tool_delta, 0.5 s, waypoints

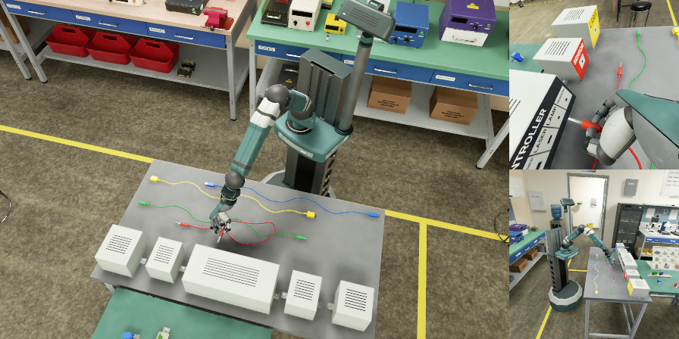R -122 1445 789, 23 63 -74, -79 56 24, 2, tips 18 34 107, 18 57 109, 6 45 63. Base. Camera 2369, 0 79 61, 100 0 0

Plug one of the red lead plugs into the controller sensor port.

R518555516496504510498t502517490i504483488m500500500 B500500500
